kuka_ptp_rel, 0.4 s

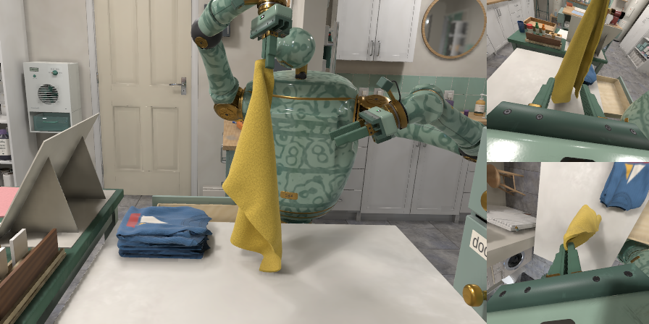R joints 147 6 -94 63 157 -119 144, 505 -1 1309, 35 8 -93, -63 -71 -30, 3. L joints 77 65 -46 114 138 -65 -12, 494 171 1150, 29 -87 -41, -95 -32 1, 50. Torso joints 276. Base. Camera 1472 258 1346, -92 -29 -26, -31 95 3

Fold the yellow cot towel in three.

R: GRIP(0.0)
